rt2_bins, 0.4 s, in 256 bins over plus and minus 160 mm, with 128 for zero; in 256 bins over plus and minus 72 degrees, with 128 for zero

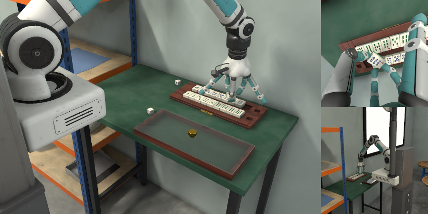R 679 -167 81, 9 0 -100, 91 40 8, 39, tips 0 -28 146, 109 -35 133, 16 23 147, -15 21 147, -107 -34 135. Base. Camera -209 -632 612, 63 58 -52, 68 -73 1

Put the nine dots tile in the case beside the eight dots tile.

0 164 97 113 136 129 74 195 128 128 128 128 128 128 128 128 128 128 128 128 128 128 128 128 128 128
